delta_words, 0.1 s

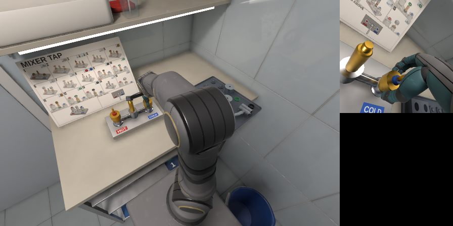R -105 512 501, 0 100 -1, -22 1 98, 47, tips 12 9 104, 20 69 105, 6 69 105. Base. Head -34 50. Camera 591, 0 76 64, 100 0 0

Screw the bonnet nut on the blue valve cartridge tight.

R right 1 up 1 away 1 ccw 18 close 1t500500500i500500500m500500500 B500500500 E499500
